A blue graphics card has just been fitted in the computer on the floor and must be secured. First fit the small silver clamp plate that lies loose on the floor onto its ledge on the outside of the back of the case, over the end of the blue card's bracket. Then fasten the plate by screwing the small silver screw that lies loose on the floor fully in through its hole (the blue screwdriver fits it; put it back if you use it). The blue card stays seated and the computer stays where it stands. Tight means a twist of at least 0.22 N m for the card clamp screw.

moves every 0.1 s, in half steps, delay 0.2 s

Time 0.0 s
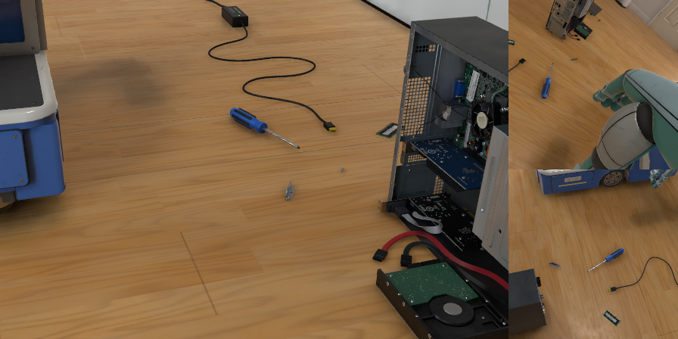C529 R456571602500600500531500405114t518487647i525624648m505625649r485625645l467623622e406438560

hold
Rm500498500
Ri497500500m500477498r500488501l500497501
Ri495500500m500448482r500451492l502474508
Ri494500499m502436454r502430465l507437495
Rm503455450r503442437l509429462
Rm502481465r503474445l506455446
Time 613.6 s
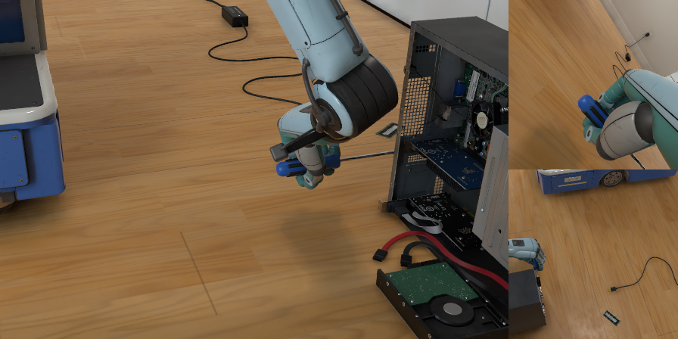C529 R525629478519595526458484589000t519555643i524565648m505560647r484564646l467572631e465493453

Rr501500500
Rt503520491i499482493r502494497
hold
Rt503520490i500481492r500497499
Rm500497499r500499500
hold
Rt503520490r500499500
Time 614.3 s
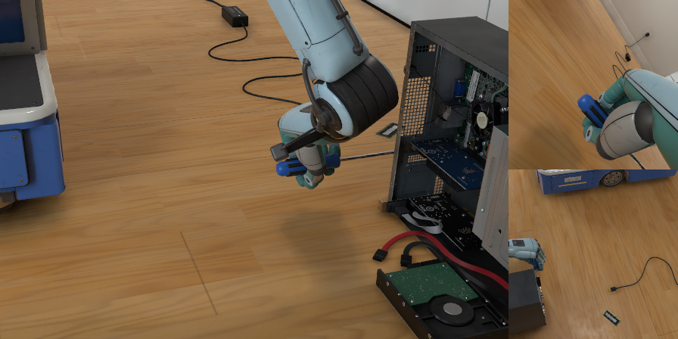C529 R525629478519595526458484589000t519555644i526565648m505560647r485561645l467571631e465493453

R494500499l501498499
R489500498
R486500496t503521490i495482492
R483500497l502500500
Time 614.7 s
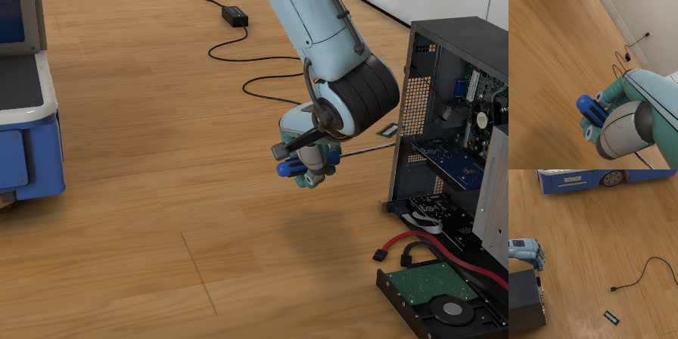C529 R525629478519595526458484589000t520555643i528564648m505559647r485561645l467570630e465493453

hold
Ri499480491
Rl502500500
R498498499
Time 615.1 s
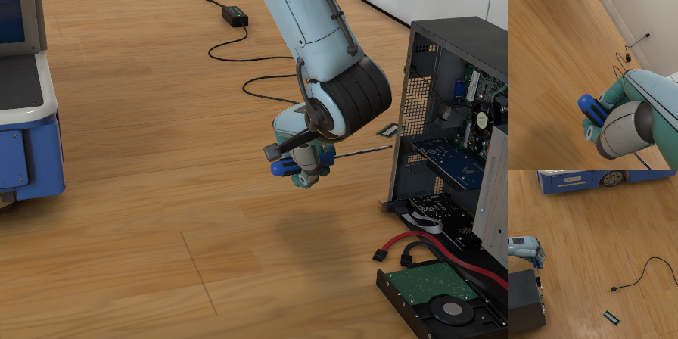C529 R522629478519595526458484589000t519556643i525565648m505559647r485561645l467571631e465491452

hold
hold
Rt504521489
Rt503517492i495483493
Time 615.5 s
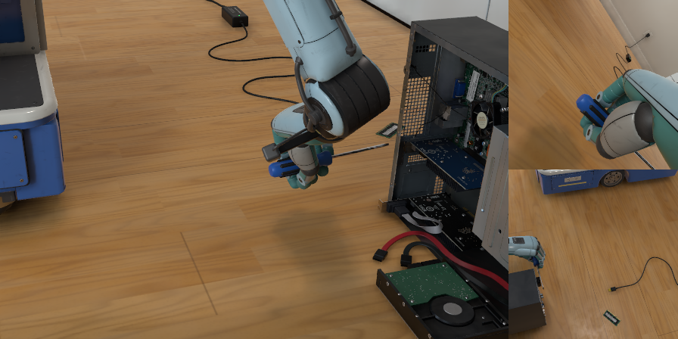C529 R522629478519595526458484589000t520556643i528564648m505559647r485561645l467572631e465491452

Rt502514494i496485494m500499500
Rt502512495i497486494r500499500l502499499
Rt503511495i499486494
Rt503511496i498487495
Rt503510496i499488495m501500500l501501500
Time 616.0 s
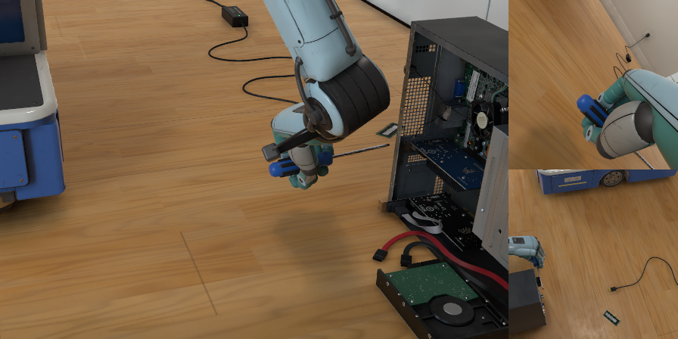C529 R522629478519595526458484589000t519555644i525565649m505559647r485561645l467571630e465491452

hold
Rt502509497i499488496r500500501
hold
R500500500i499489496
R500502500m499500500r500500499
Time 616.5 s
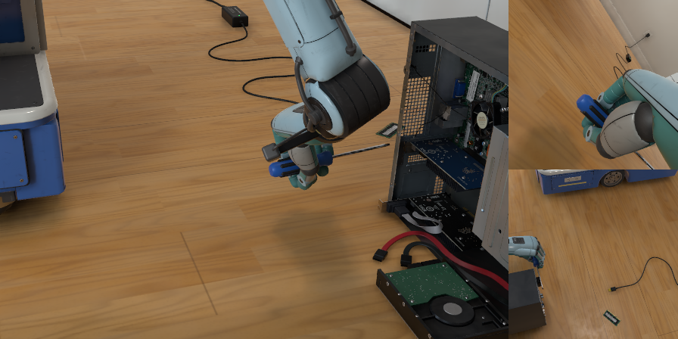C529 R522629478519595526458484589000t519555645i525565649m506559647r485561646l467572630e465491452

R500504500
R500504500
hold
hold
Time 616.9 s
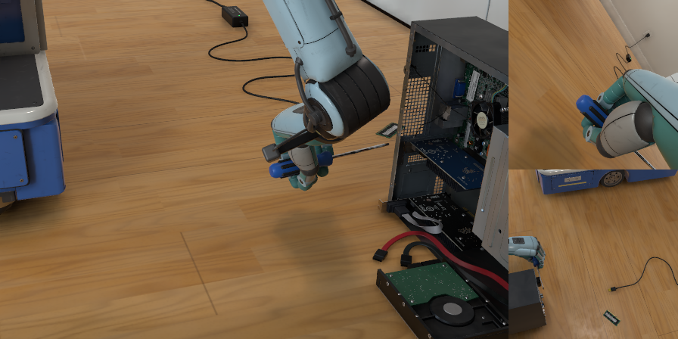C529 R522629478519595526458484589000t519555645i526565649m505559647r485562646l467572630e465492452

hold
R502500501r500500501
R504500500
hold
hold
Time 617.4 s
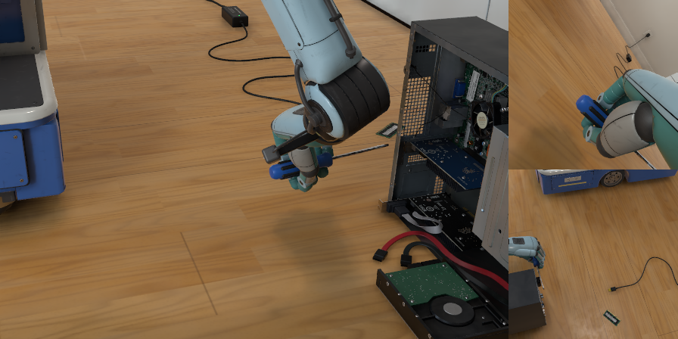C529 R522629478519595526458484589000t519555645i526565649m505559647r485562646l467573630e465492452

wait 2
R500498500
Rt503509497
R501496498
hold
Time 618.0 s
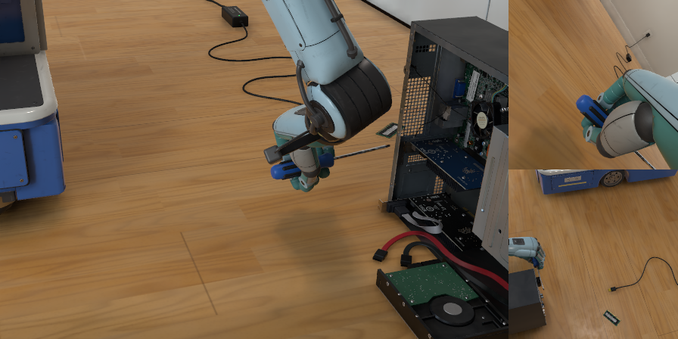C529 R523629478519595526458484589000t519555645i526565649m505559647r484562647l467573630e465492452

Rm500499500r500499499
hold
Rl500500499
Ri498488496
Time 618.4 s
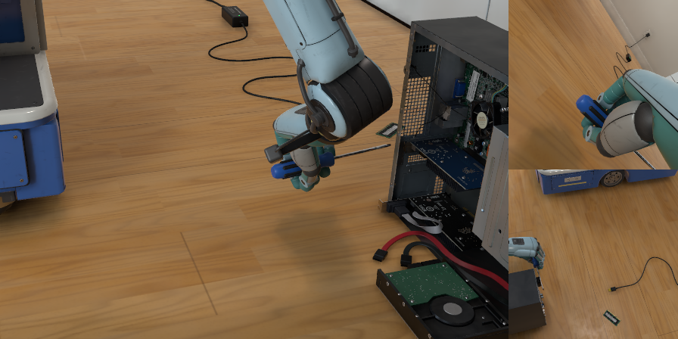C529 R523629478519595526458484589000t519554645i526565649m505559648r484562646l467573630e465492452

R497500501498502499500
R496500502493504500500l501501501
R492498505487510502500t503510496
R491496506481512505500
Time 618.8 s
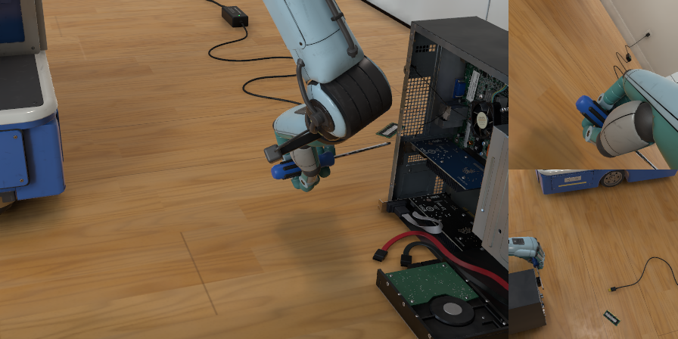C529 R523629478519595525458484590000t519554645i525565650m505559648r484562646l467573630e465491452

R490494505479514504500t503508497i499490496r501495498l500498499
R492496505483510504500
Rt503509497i499489496r500498500
Rt503510496i499488495r500501501l501501500
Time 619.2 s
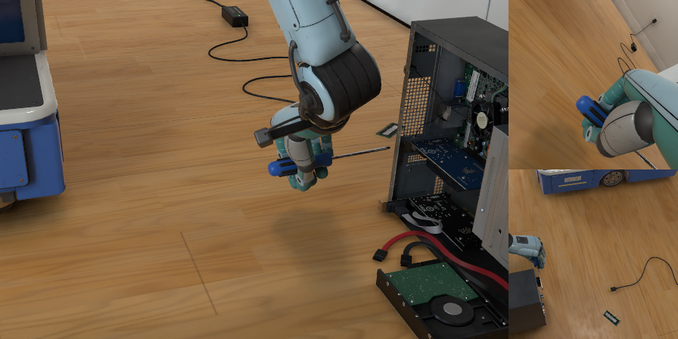C529 R521629478519597515465493593000t519554645i525565649m505559648r485559645l467572630e468483455

hold
Rr500499500
Rl500501500
R500498500498500499500t503509497i500489496r500499500
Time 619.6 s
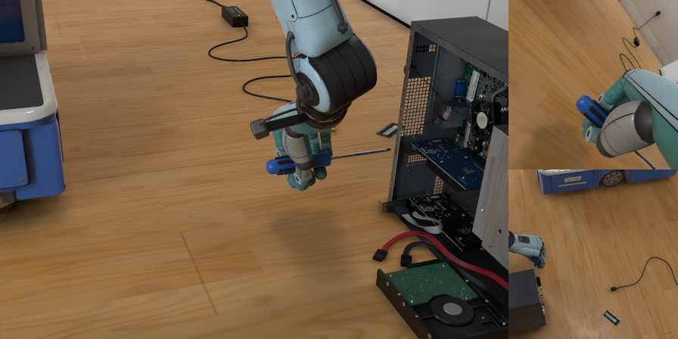C529 R521629478518598513466494594000t519554645i524565649m505559648r485560646l467573630e469482455

R501498498489500495500
R502498497476500493500
R502498497466500491500
R502498497461500488500
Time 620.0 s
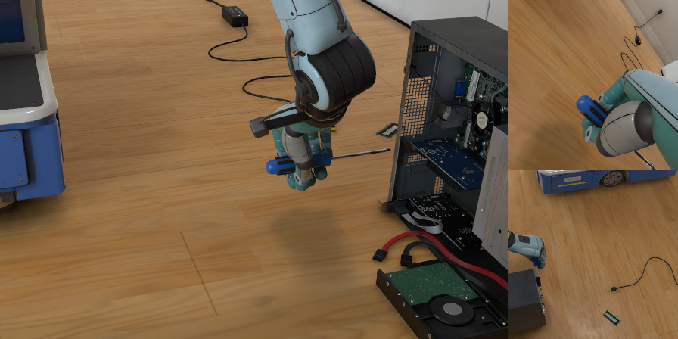C529 R521629478519598510466497594000t519554645i526565649m505559648r485560646l467573630e469481455

R502496497458500488500
R502496497458500488500
R502496497458500488500r500500499
R503496499461500488500i498488495
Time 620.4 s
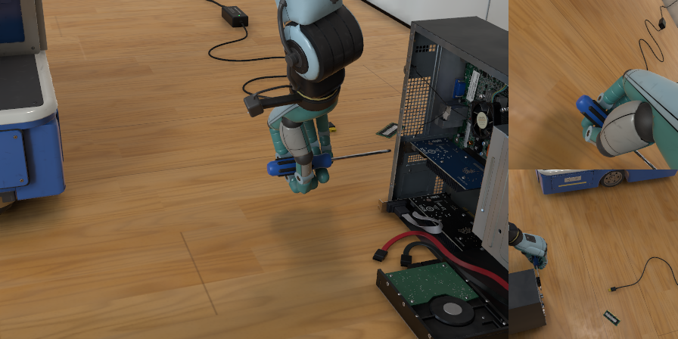C529 R522629476526596488466521592000t519554645i526565649m505559648r485560646l467573630e472470463

R501498498470500491500
hold
Rt503510496i499488496r500501501
hold
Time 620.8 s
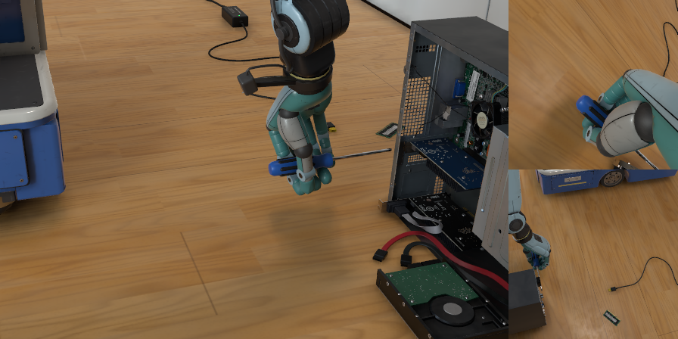C529 R523629475531591472468538587000t519554645i525565649m505559648r485560645l467573630e473465469

hold
Rm501499499r500499500
hold
Rr500498499e488506500
Re476512501
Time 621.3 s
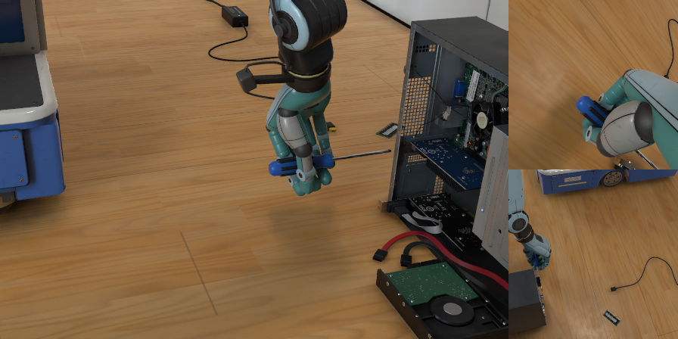C529 R523628475531590471468539586000t519554645i525565650m505559648r485561647l467574630e473465470

Rr500499500e467516501
Re461518502
Re461520502
Re458522503
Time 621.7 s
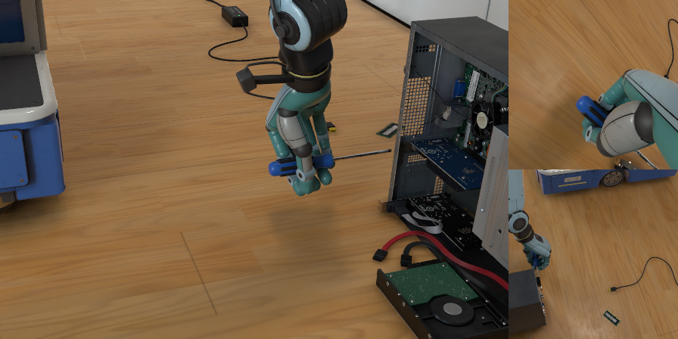C529 R523628475531590471468539586000t519554645i525565650m505559648r484561647l467574630e469467470

R500498500498500499500e459520505
R500498500488500497500e474506519
R498498499475500491500
R499496497464500490500
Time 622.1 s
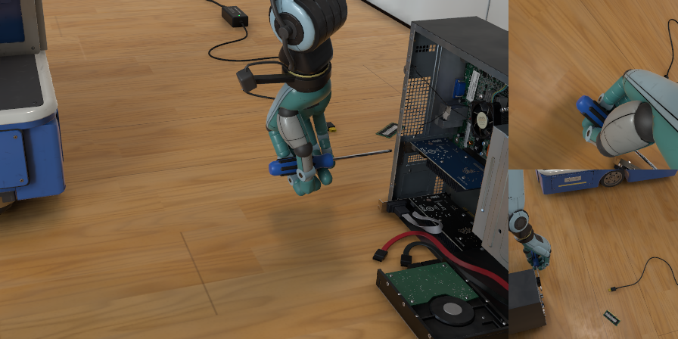C529 R523628475531590470468540586000t519554645i525565650m505559648r484561647l467574630e463470471

R501494498459500486500
R500494500462500489500
R501494503467500489500
R501494503473498490500
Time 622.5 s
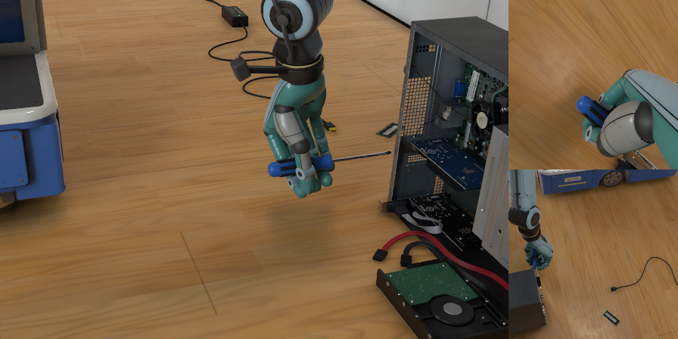C529 R523628473536581453471558577000t519554645i525565650m505559648r484561647l467574630e466466478

R501496506473498490500
R501496503470498491500
R502496501467500489500
hold
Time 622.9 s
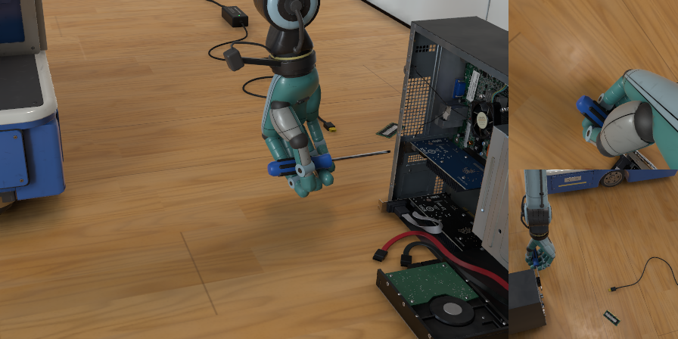C529 R523627473540571442473569567000t519554645i525565650m505559648r484561647l467574630e466466484

R503494499
R503494499493500496500
hold
hold
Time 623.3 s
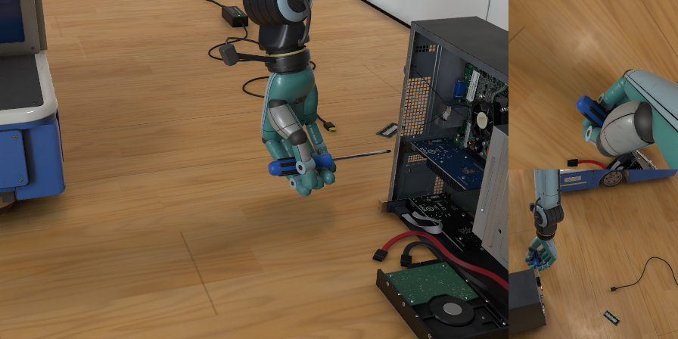C529 R524626473543563435476577560000t519554645i525565650m505559648r484561647l467574630e458470488

R500500500
hold
R500500500496500500500
R500498500483500497500
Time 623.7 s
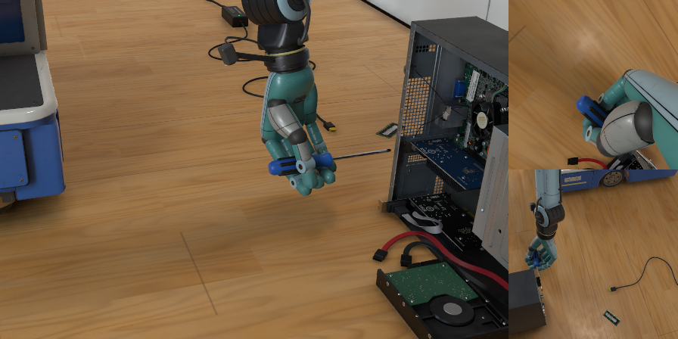C529 R523626473543563435476577559000t519554645i525565650m505559648r484561647l467574630e458471488

R499498502470500491500
R497496501459500486500e445558544
R500494500454500483500e453560546
R502492501451500484500e468558548
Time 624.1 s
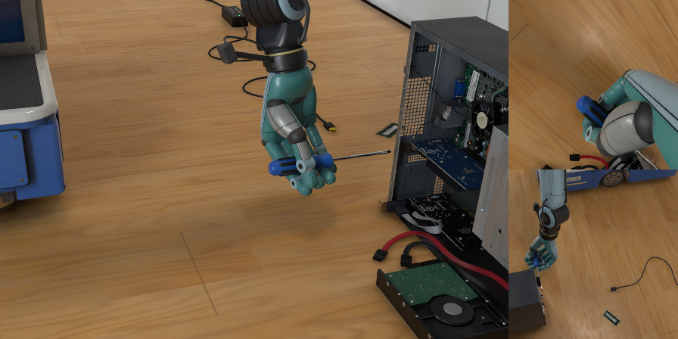C529 R523625472544554428479584550000t519554645i525565650m505559648r484561647l467574630e452476491

R501494503451500484500e477562549
R501492503451500484500e484562549
R501494503456500484500e490558543
R501494503
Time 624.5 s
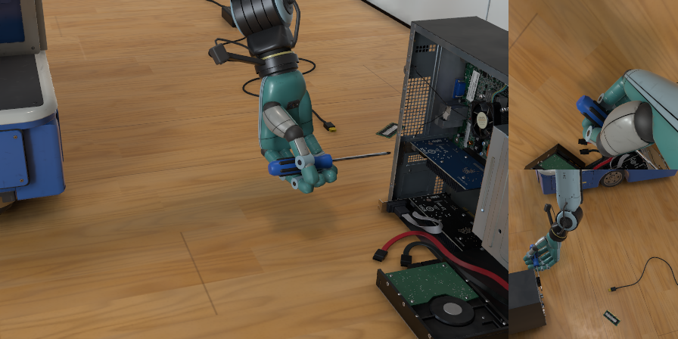C529 R524623472548531418486595527000t519554645i525565650m505559648r484561647l467574630e448485498

R499496502481498493500
hold
hold
hold
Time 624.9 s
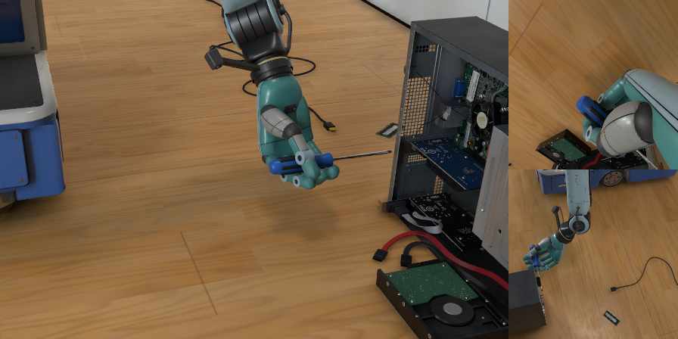C529 R524622472549517415490599514000t519554645i525565650m505559648r484561647l467574630e447490502

R502498501500500500500
R503500499
R507500497
R509502494498500499500e512502500
hold
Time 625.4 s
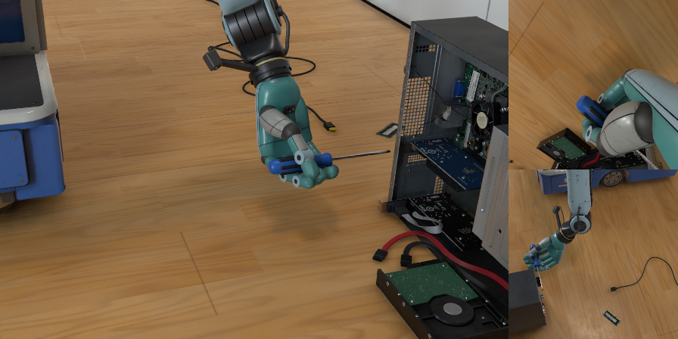C529 R524622472549516415491599514000t519554645i525565650m505559648r484561647l467574630e447490502

hold
hold
hold
R503500499
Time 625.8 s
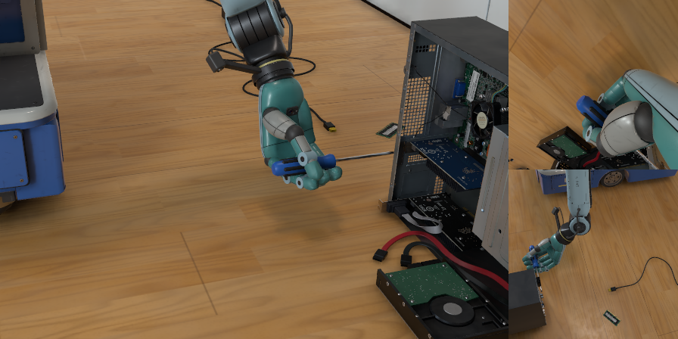C529 R525622471549515414491599513000t519554645i525565650m505559648r484561647l467574630e449491502

Re511496502
hold
hold
hold
hold
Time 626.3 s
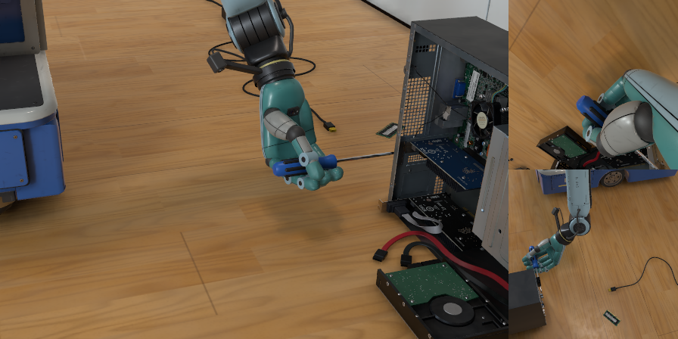C529 R525622471549515414491599513000t519554645i525565650m505559648r484561647l467574630e450490502

hold
R503500499
R504500500e511498502
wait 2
R502500501
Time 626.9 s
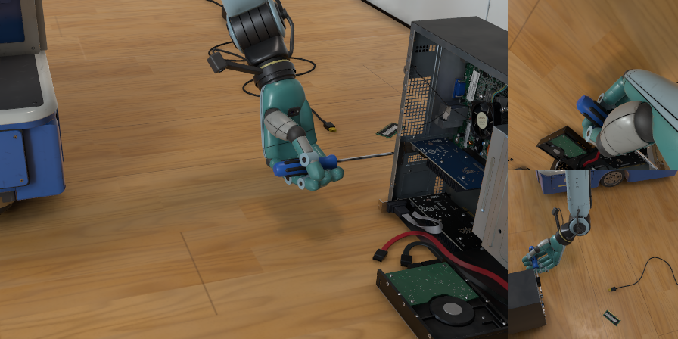C529 R526623471549515414491599513000t519554645i525565650m505559648r484561647l467574630e451490503

Rt502510496
hold
hold
R502498501
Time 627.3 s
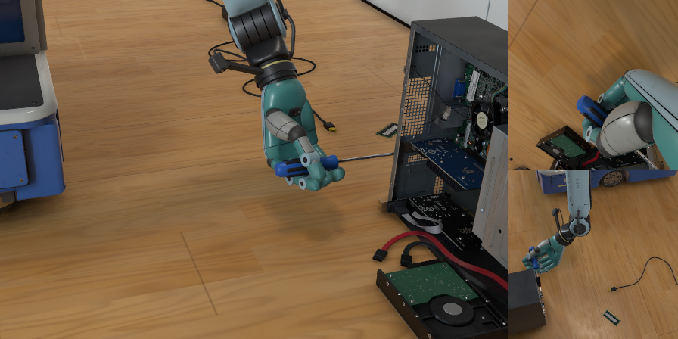C529 R526623471549515414491599513000t519554645i525565650m505559648r484561647l467574630e451490503

R504498500
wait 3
R500498500
hold
hold
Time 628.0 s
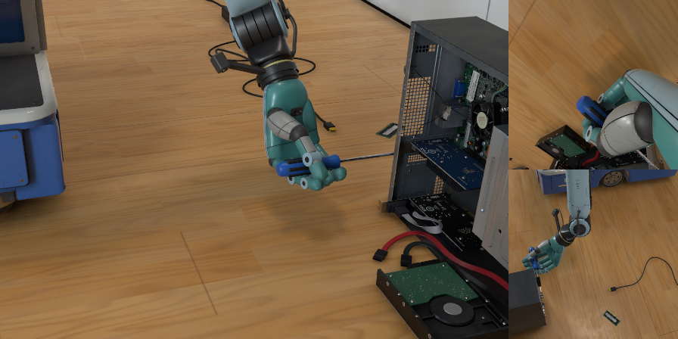C529 R527622471549515414491599513000t519554645i525565650m505559648r484561647l467574630e452490503

hold
R502498501
hold
hold
R502500501
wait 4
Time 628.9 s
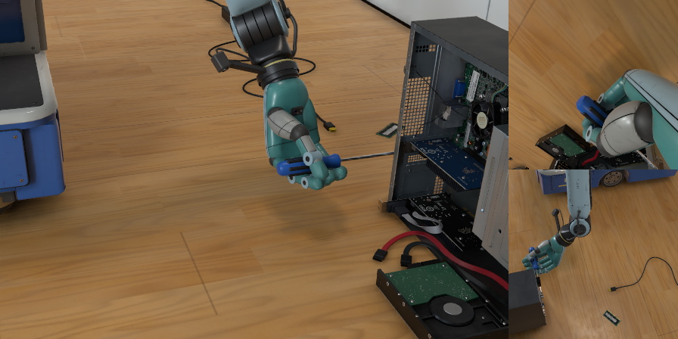C529 R527622471549515414491599513000t519554645i525565650m505559648r484561647l467574630e452490503

R504500500
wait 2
Rt502508497i500490496r501495497
hold
Ri499489496r500499499
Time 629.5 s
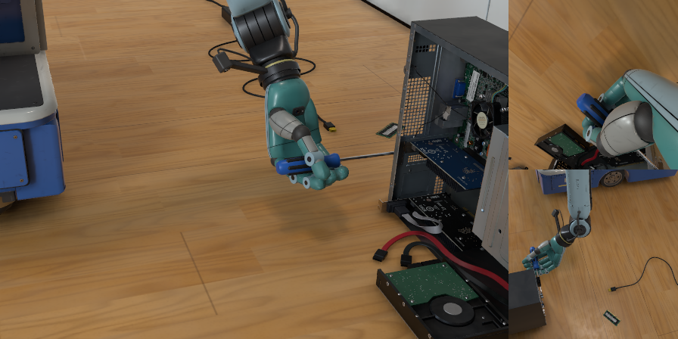C529 R527622471550515415491599513000t519555645i525565650m505559648r485559646l467574630e452490503

Rt500507498i499491497r500499500
hold
hold
R502498501
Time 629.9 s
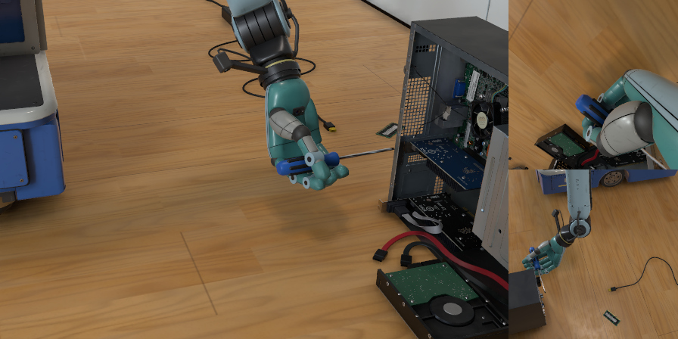C529 R527622471549515414491599513000t519555646i525565650m505559648r485557645l467574630e452490503

hold
Ri499490496
hold
hold
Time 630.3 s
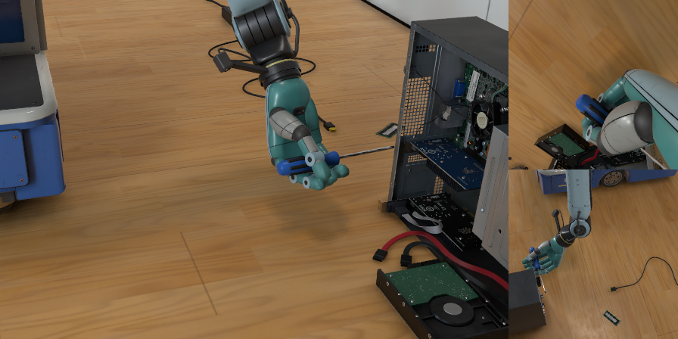C529 R528622471549515414491599513000t519555646i525565650m505559648r485556645l467574630e452490503

Rm500498500
R502500501
Rt501507497
Rm500498499
hold
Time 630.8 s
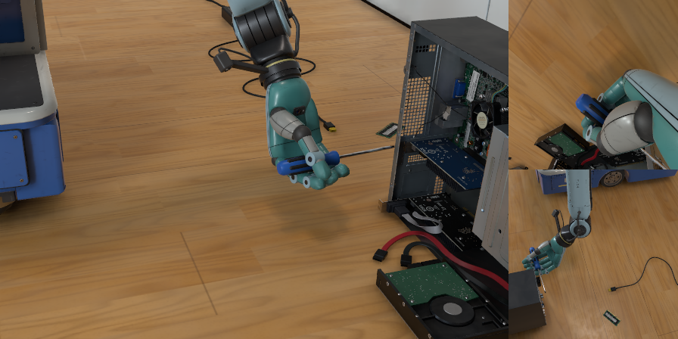C529 R528622472549515414491599513000t519555646i526565650m505559648r485556644l467574630e452490503

hold
R488500497
R478500494
R468500492
R468498492
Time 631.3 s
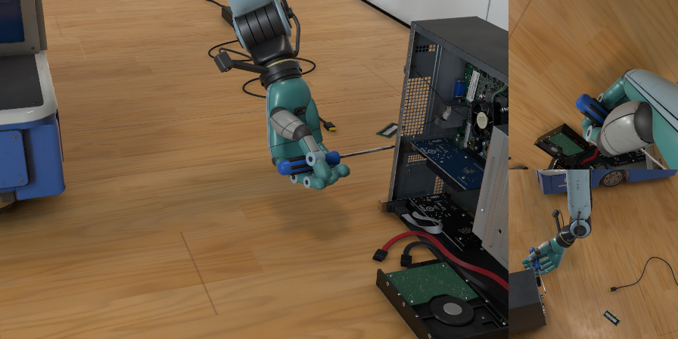C529 R528622472549515414491599513000t519555646i526565649m505559648r485556644l467574630e452490503

R473498495
R483500497
hold
hold
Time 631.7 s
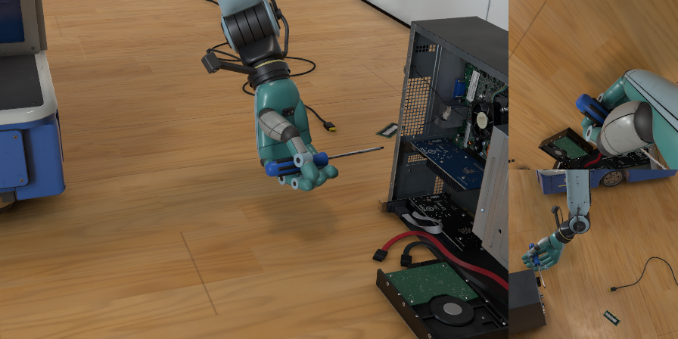C529 R522622470550516415491599513000t519555646i526565649m505559648r485556644l467574630e450488503

hold
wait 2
Re516492505
Re530484509
Re544478513
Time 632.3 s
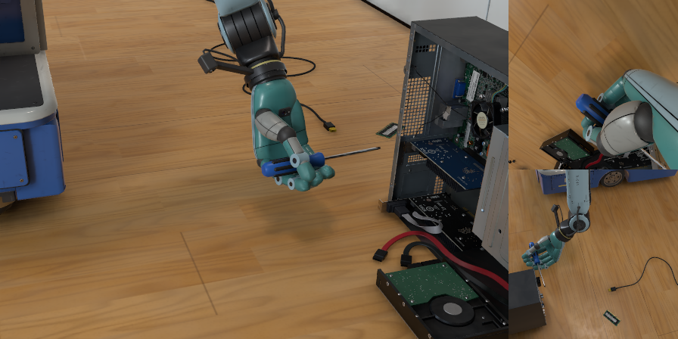C529 R522622470549515414491599513000t519555646i526565649m505559648r485556644l467574630e451488503

Re547476515
Re548476513
Re545478514
Re544480513
